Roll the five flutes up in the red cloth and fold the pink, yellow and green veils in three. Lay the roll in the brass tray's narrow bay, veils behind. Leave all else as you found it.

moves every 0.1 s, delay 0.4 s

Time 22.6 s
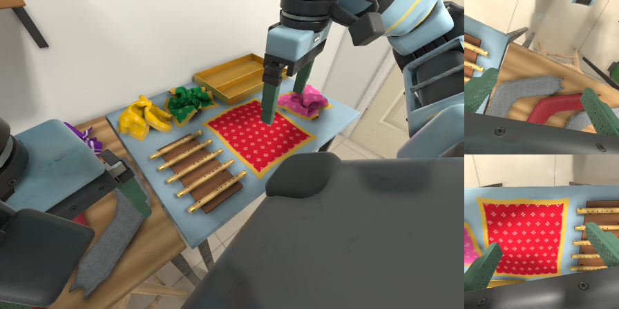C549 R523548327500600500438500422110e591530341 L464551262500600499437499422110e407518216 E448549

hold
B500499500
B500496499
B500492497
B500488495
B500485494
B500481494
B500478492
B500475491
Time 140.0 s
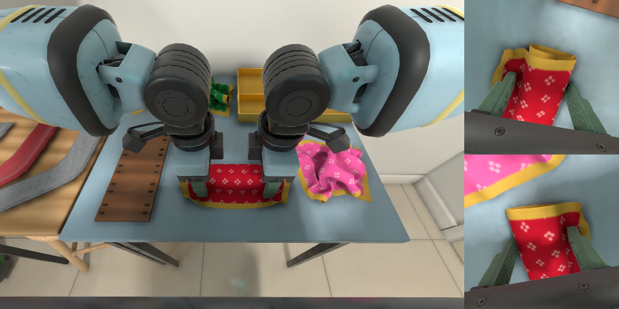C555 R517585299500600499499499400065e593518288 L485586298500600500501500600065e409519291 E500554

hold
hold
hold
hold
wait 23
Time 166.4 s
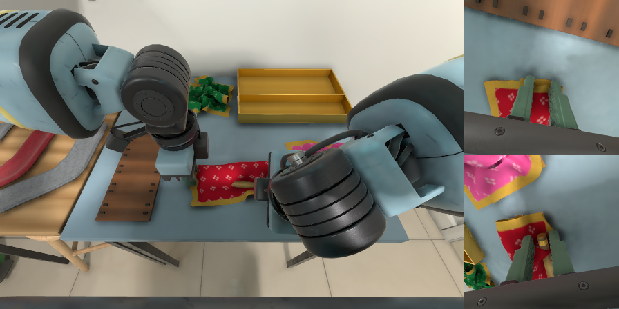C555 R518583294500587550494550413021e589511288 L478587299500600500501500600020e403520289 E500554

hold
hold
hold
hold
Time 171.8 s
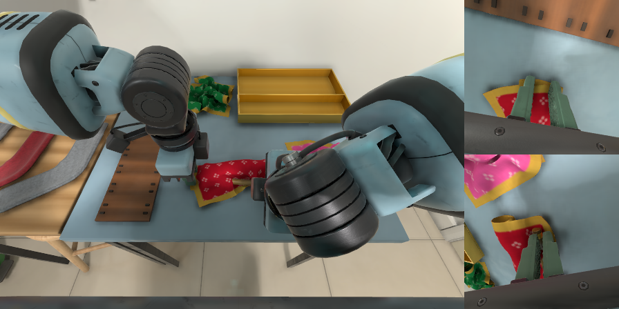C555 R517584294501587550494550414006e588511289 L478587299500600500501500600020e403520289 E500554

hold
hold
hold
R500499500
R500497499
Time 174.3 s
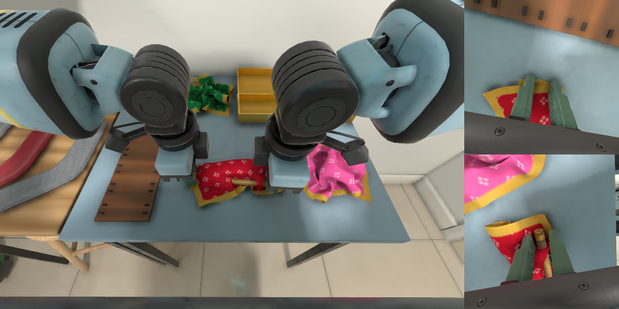C555 R518581294500600505494505400020e595514286 L478586299500600500501500600020e402520289 E500554

hold
hold
hold
hold
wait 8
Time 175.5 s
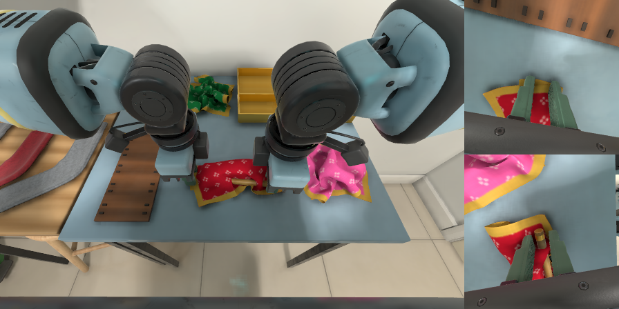C555 R518581294500600505494505400020e595514286 L478586299500600500501500600020e402520289 E500554

hold
hold
hold
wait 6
R500502501499500499500
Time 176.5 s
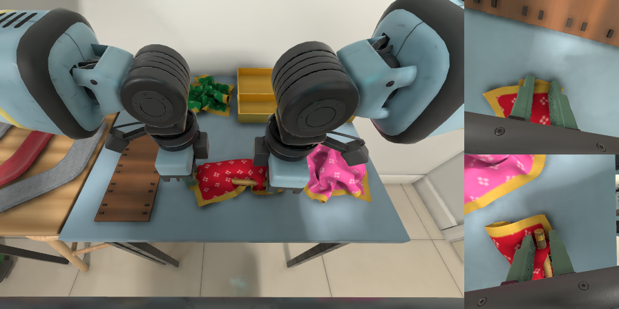C555 R518581294500600505494505400020e595514286 L478586299500600500501500600020e402520289 E500554

R501505502498500499500
R501506502498500500500
R500506501498500500500
R500506501
R500505500
R500504500
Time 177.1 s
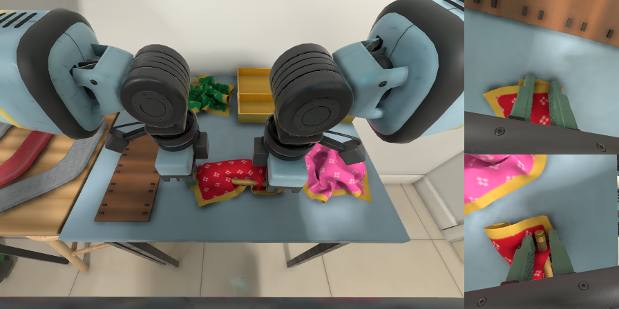C555 R518582295500600503494503400020e595514287 L478586299500600500501500600020e403520289 E500554

R500504500
hold
hold
hold
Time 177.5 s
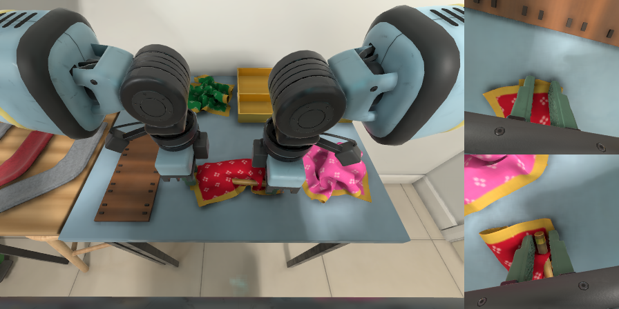C555 R518584295500600502494502400020e595516287 L478586299500600500501500600020e402520289 E500554

R500501500500500500490
R500501500500500500490
R500501500500500500490
R500500500500500500495
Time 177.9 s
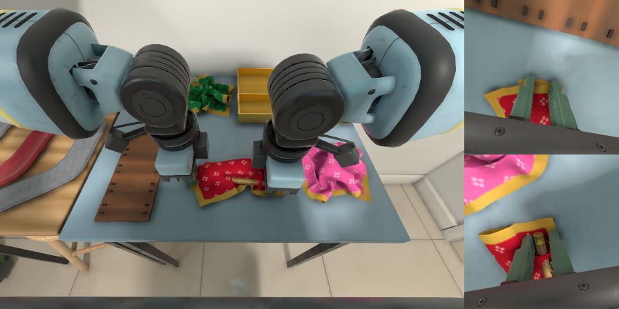C555 R518585295500600502494502400020e595517287 L478586299500600500501500600020e402520289 E500554

hold
hold
R500500500500500500504
hold
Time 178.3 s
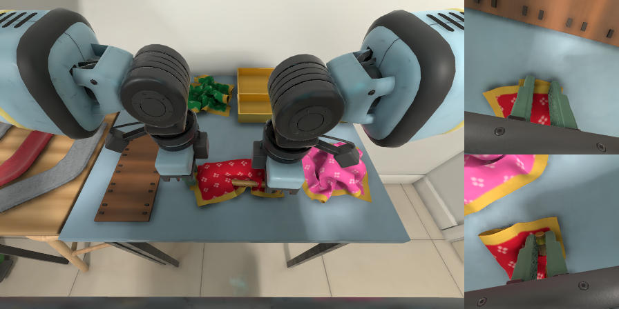C555 R518585295500600502494502400012e595517287 L478586299500600500501500600020e402520289 E500554

hold
hold
hold
hold
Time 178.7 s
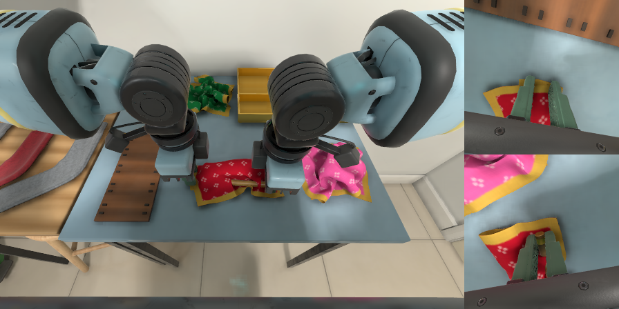C555 R518585295500600502494502400011e595517287 L478586299500600500501500600020e402520289 E500554

hold
hold
hold
hold
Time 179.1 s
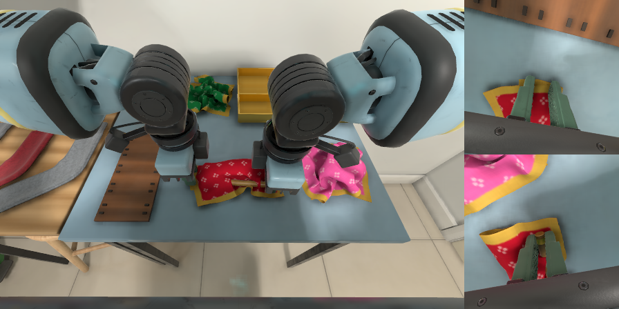C555 R518585295500600502494502400011e595517287 L478586299500600500501500600020e402520289 E500554

hold
hold
hold
hold
